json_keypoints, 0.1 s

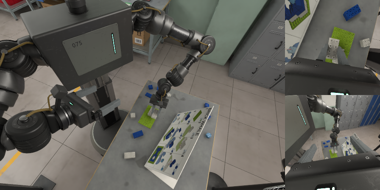R 338 -80 1328, -19 93 -31, 94 26 22, 110. L 325 210 867, 22 -38 -90, -87 -50 0, 30. Base. Camera 620 -146 1715, -45 36 -82, 60 80 3
{"right": {"points": [359.9, -191.4, 1366.1, 276.5, -96.7, 1314.0, 398.6, -62.6, 1342.8]}, "left": {"points": [298.8, 255.7, 975.0, 303.5, 197.5, 867.3, 347.2, 222.6, 867.4]}, "base": [0.0, 0.0, 0.000]}

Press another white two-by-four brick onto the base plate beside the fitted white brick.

{"right": {"points": [360.0, -191.6, 1365.9, 276.7, -96.9, 1314.0, 398.8, -62.8, 1342.9]}, "left": {"points": [303.8, 218.5, 967.1, 316.9, 166.5, 859.3, 335.4, 175.5, 859.1]}}
